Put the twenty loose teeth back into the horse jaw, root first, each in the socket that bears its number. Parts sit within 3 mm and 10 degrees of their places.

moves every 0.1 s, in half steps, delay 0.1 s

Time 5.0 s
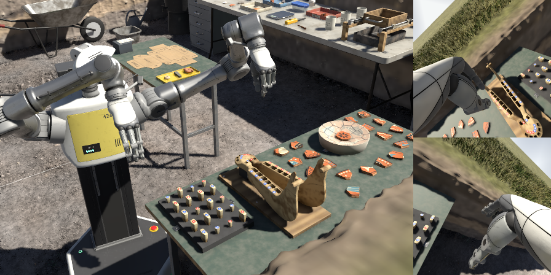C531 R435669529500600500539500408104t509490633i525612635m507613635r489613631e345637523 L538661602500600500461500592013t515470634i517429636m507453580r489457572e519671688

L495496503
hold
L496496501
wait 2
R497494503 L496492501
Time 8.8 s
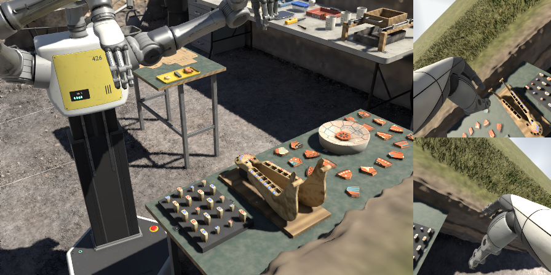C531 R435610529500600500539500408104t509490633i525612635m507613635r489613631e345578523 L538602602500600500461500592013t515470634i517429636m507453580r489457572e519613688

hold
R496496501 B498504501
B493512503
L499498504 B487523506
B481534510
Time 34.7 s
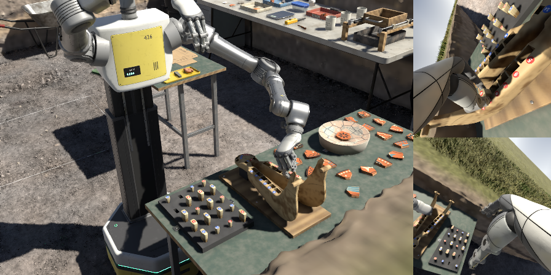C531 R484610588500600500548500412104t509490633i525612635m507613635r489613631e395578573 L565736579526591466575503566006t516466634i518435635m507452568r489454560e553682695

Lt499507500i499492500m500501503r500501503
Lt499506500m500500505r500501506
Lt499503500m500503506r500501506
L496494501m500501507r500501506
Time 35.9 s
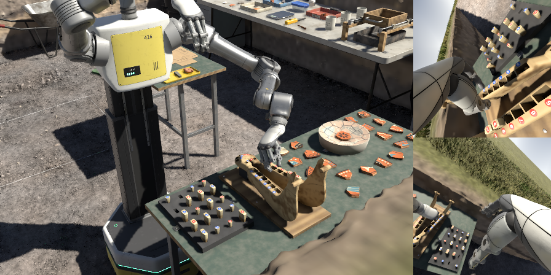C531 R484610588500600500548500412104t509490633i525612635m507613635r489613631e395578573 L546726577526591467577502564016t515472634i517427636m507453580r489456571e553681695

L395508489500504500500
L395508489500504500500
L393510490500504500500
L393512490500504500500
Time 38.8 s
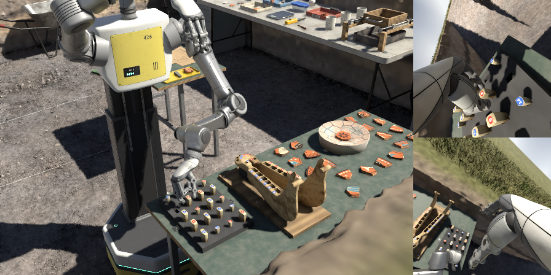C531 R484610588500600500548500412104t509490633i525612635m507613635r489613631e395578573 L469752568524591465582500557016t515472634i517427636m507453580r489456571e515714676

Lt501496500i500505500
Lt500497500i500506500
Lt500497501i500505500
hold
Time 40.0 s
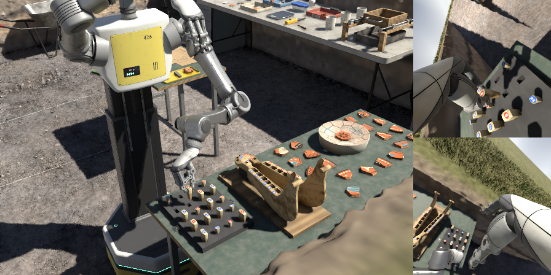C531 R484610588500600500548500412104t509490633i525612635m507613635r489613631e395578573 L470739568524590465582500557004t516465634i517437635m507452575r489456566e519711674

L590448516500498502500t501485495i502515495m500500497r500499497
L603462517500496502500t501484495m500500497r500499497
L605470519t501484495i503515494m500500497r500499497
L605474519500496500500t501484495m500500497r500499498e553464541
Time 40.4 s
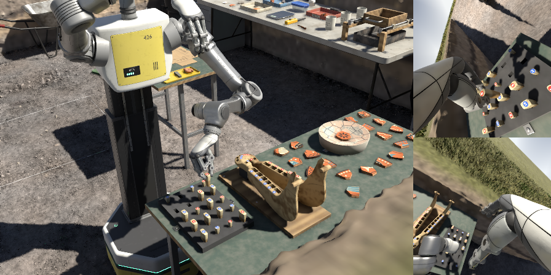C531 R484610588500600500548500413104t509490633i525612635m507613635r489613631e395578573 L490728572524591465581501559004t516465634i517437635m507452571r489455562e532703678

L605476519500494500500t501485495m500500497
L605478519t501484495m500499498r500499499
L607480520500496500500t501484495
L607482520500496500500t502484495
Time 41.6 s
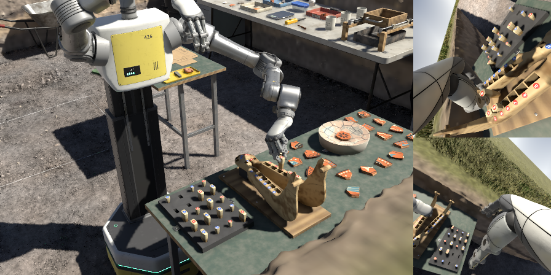C531 R484610588500600500548500412104t509490633i525612635m507613635r489613631e395578573 L558722583525591467576503565004t516465634i518437635m507451568r489454560e555678701

L504526501
L496512501
L496500501
hold
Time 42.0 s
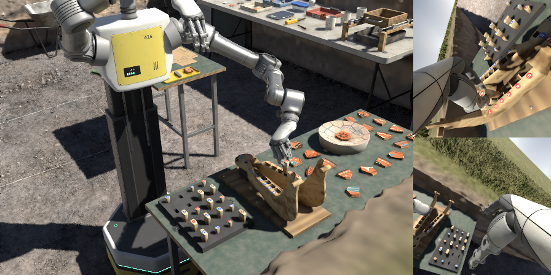C531 R484610588500600500548500412104t509490633i525612635m507613635r489613631e395578573 L561727584526591467576502565004t516465634i518437635m507451568r489454560e555680701

hold
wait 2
L494496499
hold
hold
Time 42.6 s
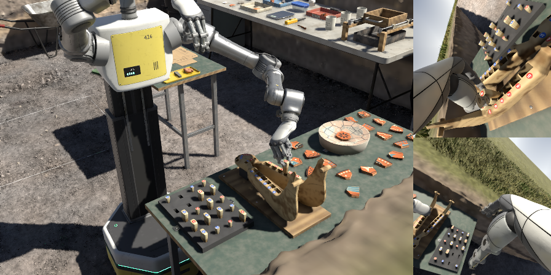C531 R484610588500600500548500412104t509490633i525612635m507613635r489613631e395578573 L560727584526591467576502565004t516465634i518437635m507451568r489454560e555680701

hold
L499504502
L499512502
L499520502
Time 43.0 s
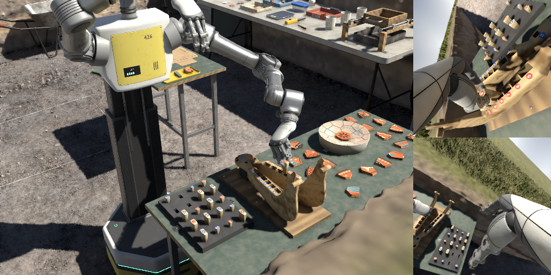C531 R484610588500600500548500412104t509490633i525612635m507613635r489613631e395578573 L560728584526591467576502565004t516465634i518437635m507451568r489454560e555680701

L496526501
L496528501
L496528501
L499520502
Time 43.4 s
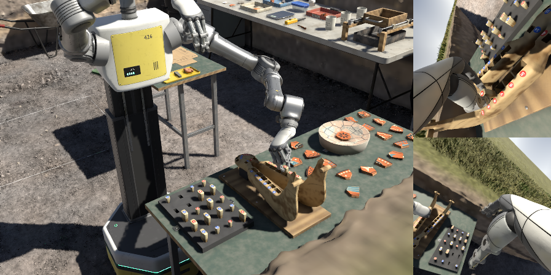C531 R484610588500600500548500412104t509490633i525612635m507613635r489613631e395578573 L560734584526591467576502565004t516465634i518437635m507451568r489454560e553682701

L498510500
L496502501
hold
hold
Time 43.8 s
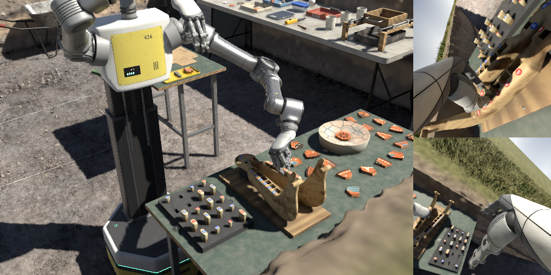C531 R484610588500600500548500412104t509490633i525612635m507613635r489613631e395578573 L560736584526591467576502565004t516464634i518437635m507451568r489454560e552684701

Lt503488496i501511496
Lt501496499i500504499
Lt500501500i501500500
Li501500500
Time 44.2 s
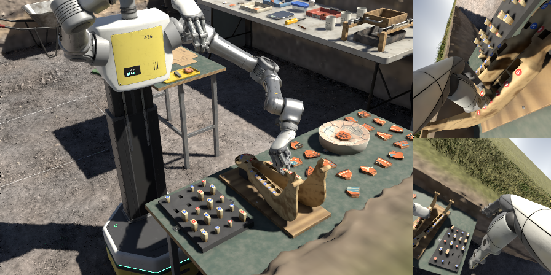C531 R484610588500600500548500412104t509490633i525612635m507613635r489613631e395578573 L560736584526591467576502565005t516465634i517436635m507451568r489454560e552684701

Lt500501500i500499500
hold
Lt500503500i500497500
Lt499506500i499493500m500501503r500501503
Lm500501504r500502506
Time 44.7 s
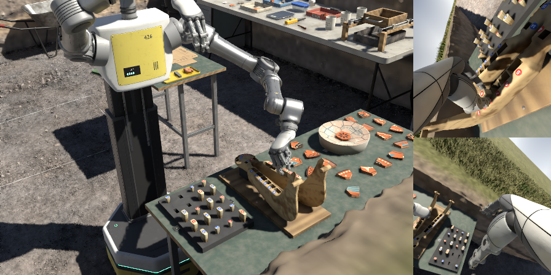C531 R484610588500600500548500412104t509490633i525612635m507613635r489613631e395578573 L560736584526591467576502565010t516468634i518433635m507451568r489454560e552684701

Lt500503500m500501508r500503507
Li499498500m500500505r500501506
Lm499499504r500500505
L498494500m500500502
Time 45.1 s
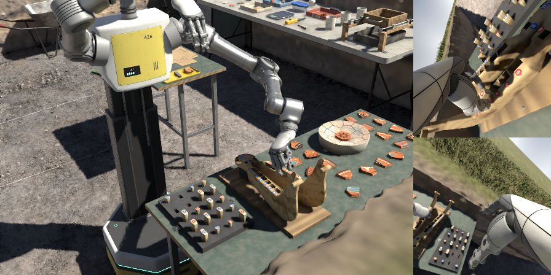C531 R484610588500600500548500412104t509490633i525612635m507613635r489613631e395578573 L560736584526591467576502565016t515472634i517427636m507452575r489456568e552684701

L498478500m500500502r500500502
L494458499m500500502
L473448488m500500502
L449450475m500500502
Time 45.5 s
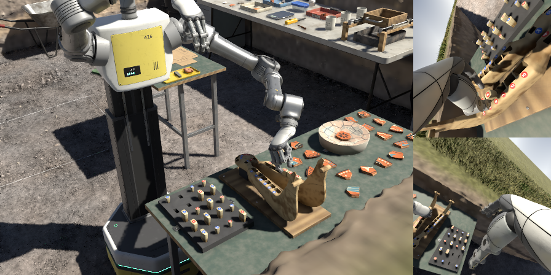C531 R484610588500600500548500412104t509490633i525612635m507613635r489613631e395578573 L560730583526591467576502565017t515472634i516427636m507452578r489456571e553682701

L425470460500502500500
L413492450500504500500m500500501
L406504448
L404504448500504500500
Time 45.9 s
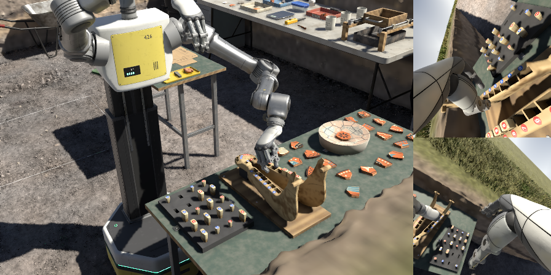C531 R484610588500600500548500412104t509490633i525612635m507613635r489613631e395578573 L544726574526591466577502564016t515472634i516427636m507453579r489456571e552683694

L404506450
L406508450500504498500
L406510450500504498500
L406512450500504500500
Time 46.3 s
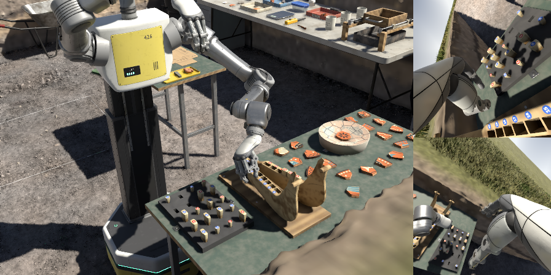C531 R484610588500600500548500412104t509490633i525612635m507613635r489613631e395578573 L524728563525591466579501562016t515472634i516427636m507453580r489456571e545689681

L406514450500504500500
L408516449500504498500
L408518449500504498500
L407520452500504500500
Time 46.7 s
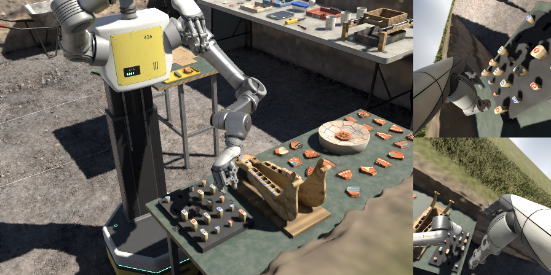C531 R484610588500600500548500412104t509490633i525612635m507613635r489613631e395578573 L504732551525591466580500560016t515472634i516427636m507453580r489456571e535694667

L407522452500504500500
L409524451
L413530452498502499500
L420538457498504499500
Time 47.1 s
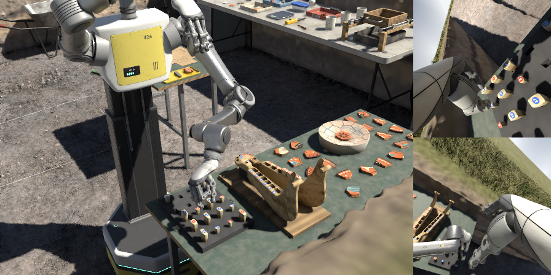C531 R484610588500600500548500412104t509490633i525612635m507613635r489613631e395578573 L485737540524591466582500558016t515472634i516427636m507453580r489456571e522696654

L444550472
L471558488
L491550498
L500536502
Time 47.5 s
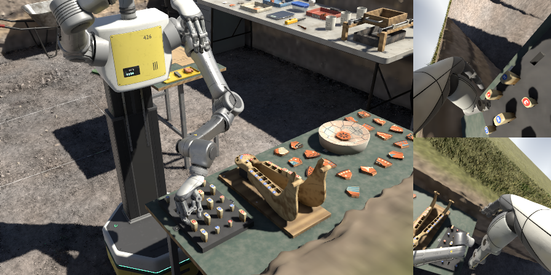C531 R483610588500600500548500412104t509490633i525612635m507613635r489613631e395578573 L474749535524591466582499557016t515472634i516427636m507453580r489456571e510699648

L500518502
hold
L499498502
hold
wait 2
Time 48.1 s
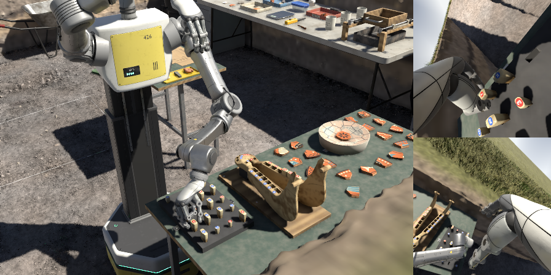C531 R483610588500600500548500412104t509490633i525612635m507613635r489613631e395578573 L474752535524591465582500557016t515472634i516427636m507453580r489456571e508700648

L501498504
L503498503
hold
hold
hold
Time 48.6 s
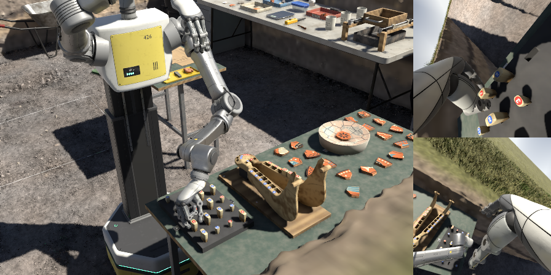C531 R484610588500600500548500412104t509490633i525612635m507613635r489613631e395578573 L475752535524591465582500557016t515472634i516427636m507453580r489456571e508700648

Lt500498501i500504500
Lt501494501i500506500
Lt501496500i500506500
Lt501494500i501506500
Lt500497499i500503499
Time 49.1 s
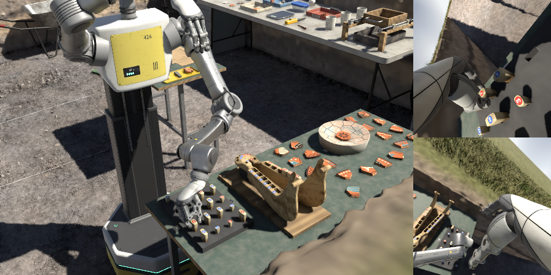C531 R484610588500600500548500412104t509490633i525612635m507613635r489613631e395578573 L475752535524591465582500557009t516468634i516433636m507453580r489456571e508700648

Lt501492498i501508498m500500499r500500499
Lt501486496i502513496m500500496r500500497
Lt502483495i503516494
L499486502t501484495m500500497r500500497
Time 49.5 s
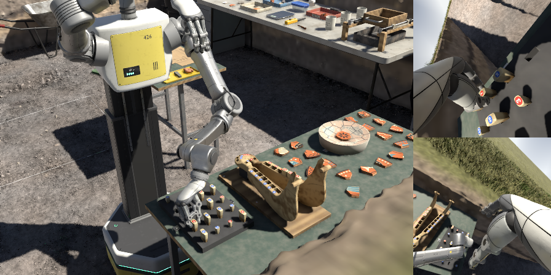C531 R484610588500600500548500412104t509490633i525612635m507613635r489613631e395578573 L475752535524591465582500557005t516465634i517435635m507452577r489456569e508700648

L499468502t501483495i502516494m500500497r500500497
L501446504t501483495m500500497r500500497
L506424507t501483495m500500497r500500497
L522418517500498500500t502483495m500500497r500499497e534482504
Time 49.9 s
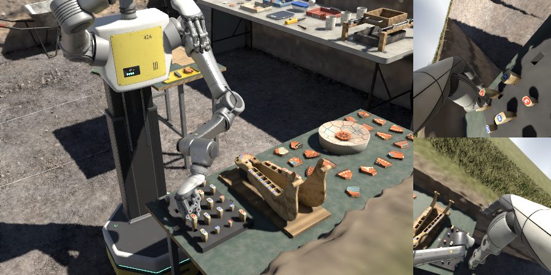C531 R484610588500600500548500412104t509490633i525612635m507613635r489613631e395578573 L475744535524590465582500557004t516464634i517436635m507452573r489456565e510699648

L547426534t501484495m500500497r500499497e548488522
L569446548500498502500t501484495i502515495m500500497r500499497
L582462555500496502500t501485495i502514495m500500497r500499498
L587472558t501486495m500499498
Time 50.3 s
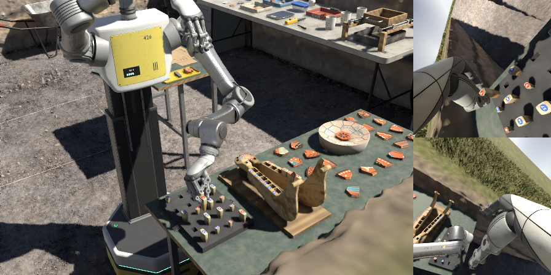C531 R483610588500600500548500413104t509490633i525612635m507613635r489613631e395578573 L486730542524590465582501558004t516464634i517435635m507452570r489455561e521696653

L586476560502496500500t501486496i502513496r500499499
L586478560t500487496
L585480558500496500500t501485495i503515495
L585482558t501486496
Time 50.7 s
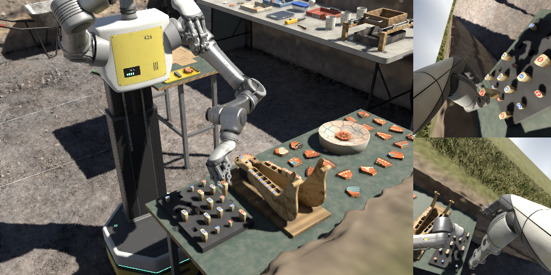C531 R484610588500600500548500412104t509490633i525612635m507613635r489613631e395578573 L505725555525590465580501560005t516464634i517435635m507451568r489454560e534694667

L586484560500496502500t501487496i502514495
L586486560500496502500t500487496i501513495
L585486558500496500500t500487496i501513496
L585488558502496500500t500487496i502513496
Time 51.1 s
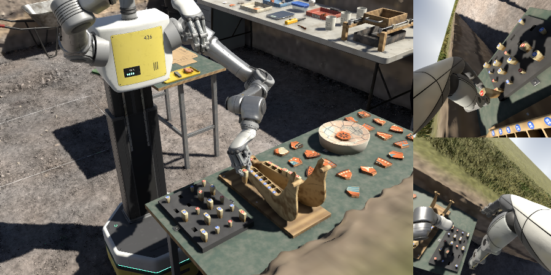C531 R484610588500600500548500413104t509490633i525612635m507613635r489613631e395578573 L524722568525591466578502562005t516464634i517435635m507451568r489454560e545690682

L585490558502496500500t501486495i503514495e528476561
L585490558500496500500t500487496i502514495
L584492561t501488496i502513495
L579498556500498500500t501486496i502514495
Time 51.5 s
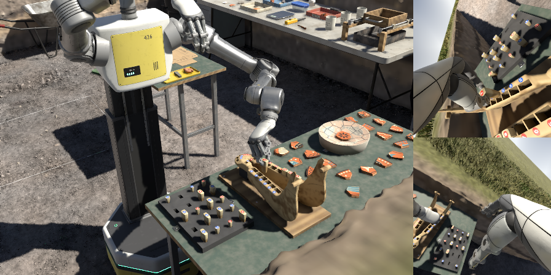C531 R484610588500600500548500413104t509490633i525612635m507613635r489613631e395578573 L543720580526591466577502564005t516464634i517435635m507451568r489454560e552684696

L569510548500498500500t501485495i503515495
L547524534t501483495i503516495
L520530514t501483495
L503524503502498500500t501484495
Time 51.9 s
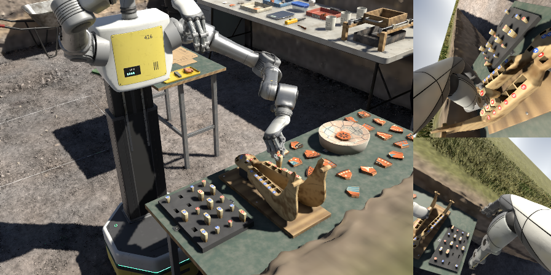C531 R484610588500600500548500412104t509490633i525612635m507613635r489613631e395578573 L556724589526591466576503565005t516464634i518435636m507451568r489454560e555680707

L496510501t501486496i501515495
Lt501488496i501513495
Lt501489497i501511496
Lt500490497i501510497
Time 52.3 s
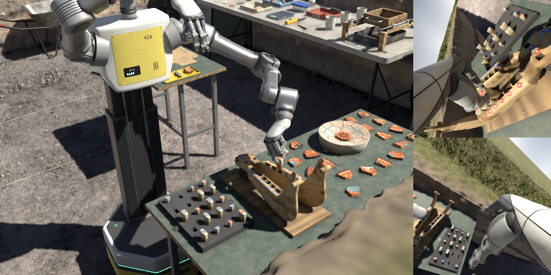C531 R484610588500600500548500412104t509490633i525612635m507613635r489613631e395578573 L556727589526591467576502565005t516464634i517435635m507451568r489454560e554681707

Lt500489497
Lt501489496i502511496
L494496499t501489497
L494496499t500490497
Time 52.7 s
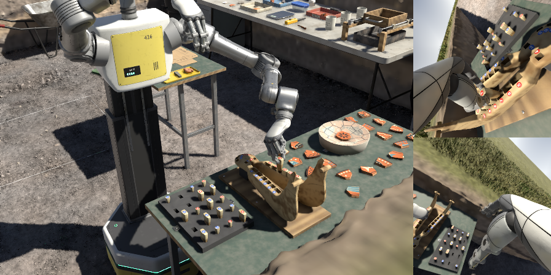C531 R484610588500600500548500413104t509490633i525612635m507613635r489613631e395578573 L556727589526591467576502566005t516464634i517435635m507451568r489454560e554681707

Lt501486496i502514495
Lt501483495i502515495
Lt501483495i502516495
L498498500t501483494i502516494
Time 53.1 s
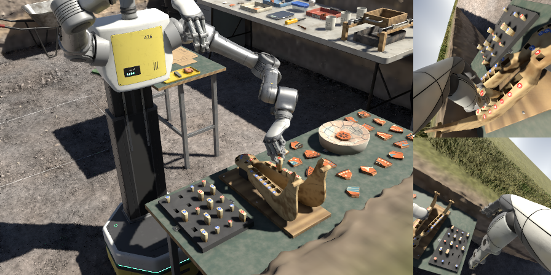C531 R484610588500600500548500412104t509490633i525612635m507613635r489613631e395578573 L556727589526591467576502565005t516464634i518435635m507451568r489454560e554681707

L498504500498500500500t501485495i502516494
L498512500t501486496i502514495
L498520500t501487496
L498526500t501487496
